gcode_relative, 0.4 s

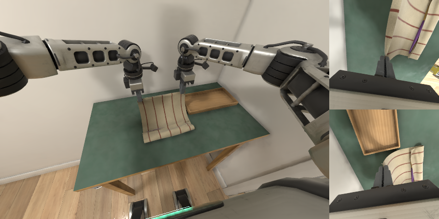R 533 -194 123, 0 0 -100, -100 -6 0, 2. L 519 19 123, 1 0 -100, -100 -6 -1, 2. Base. Head -12 48. Camera 117 -16 474, 65 -14 -74, -21 -98 0

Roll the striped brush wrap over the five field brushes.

T1 G91 G1 X-54.7 Y-2.6 Z51.1 A0.0 B0.0 C0.0 S0.3
T2 G91 G1 X-53.9 Y-3.7 Z50.8 A0.0 B0.0 C0.0 S0.0
